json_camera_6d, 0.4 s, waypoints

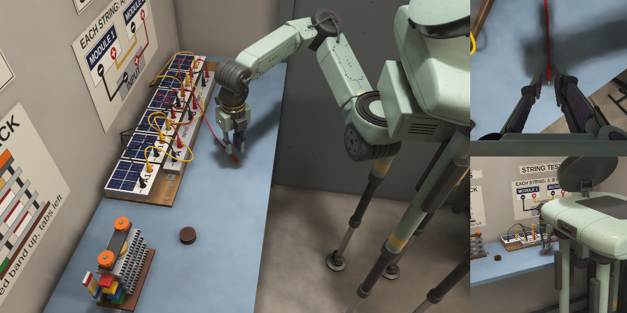R -5 -30 1048, 0 68 74, 86 -38 35, 20. Camera 806, -1 -68 -74
{"arm": {"position": [-0.005, -0.030, 1.048], "rotation": [-0.518, -0.628, 0.581, 0.855, -0.384, 0.348], "gripper": 0.020}}

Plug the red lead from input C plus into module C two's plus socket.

{"arm": {"position": [-0.008, -0.011, 1.077], "rotation": [-0.519, -0.627, 0.581, 0.855, -0.384, 0.349], "gripper": 0.020}}
